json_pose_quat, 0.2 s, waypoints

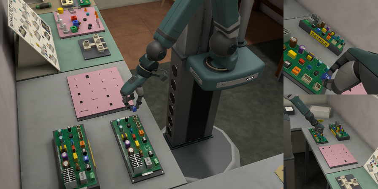R 160 -435 93, 14 3 -99, -1 -100 -3, 4, tips 15 33 124, 16 58 125, 6 45 62. Base. Camera 954 -688 909, -70 25 -67, 34 94 0
{"arm": {"position": [0.160, -0.435, 0.093], "rotation": [0.016, -0.997, 0.005, -0.070], "gripper": 0.004, "thumb": [0.015, 0.033, 0.124], "index": [0.016, 0.058, 0.125], "middle": [0.006, 0.045, 0.062]}, "base": [0.000, 0.000, 0.000]}

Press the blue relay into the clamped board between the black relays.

{"arm": {"position": [0.162, -0.435, 0.093], "rotation": [0.016, -0.998, 0.004, -0.068], "gripper": 0.000, "thumb": [0.016, 0.043, 0.121], "index": [0.018, 0.048, 0.122], "middle": [0.006, 0.045, 0.063]}, "base": [0.041, 0.000, -0.006]}
